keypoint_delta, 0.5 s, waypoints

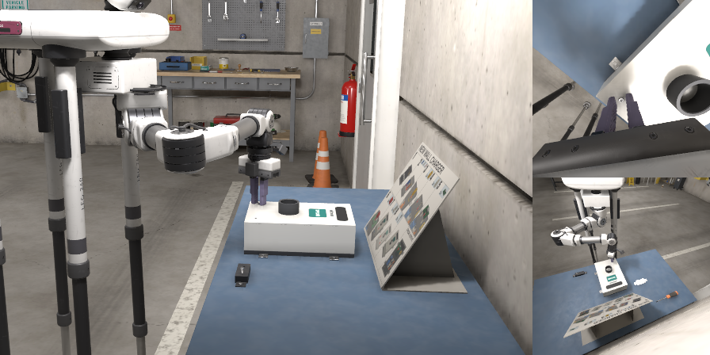R -14 482 1663, 0 100 0, 82 0 -57, 18. Base. Camera 584, 0 24 97, 100 -1 0

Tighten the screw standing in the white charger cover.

R500500500514501489486501510
